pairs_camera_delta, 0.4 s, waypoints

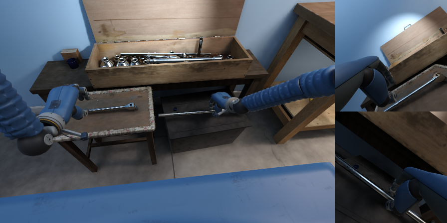R 321 -6 1107, 0 49 87, -18 -86 49, 10, tips 29 52 199, 37 90 200, 7 87 201, -21 90 192. L -395 -36 752, -7 7 100, 9 99 -6, 35, tips 26 -44 198, 37 -105 200, 7 -105 199, -22 -107 194. Camera 1241, 0 -62 -78

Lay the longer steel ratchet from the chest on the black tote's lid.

R: position x=-1 y=-1 z=-2 rotation rx=-0.1 ry=+0.0 rz=+0.0 grip=-10 thumb thumb_x=+2 thumb_y=+39 thumb_z=-15 index index_x=-1 index_y=-20 index_z=-8 middle middle_x=+1 middle_y=-13 middle_z=-7 ring ring_x=+0 ring_y=-1 ring_z=-1 | L: position x=+1 y=+0 z=+0 rotation rx=+0.1 ry=+0.0 rz=+0.0 grip=+1 thumb thumb_x=+0 thumb_y=+0 thumb_z=+0 index index_x=+0 index_y=+0 index_z=+0 middle middle_x=+0 middle_y=-1 middle_z=+1 ring ring_x=+0 ring_y=+1 ring_z=+0
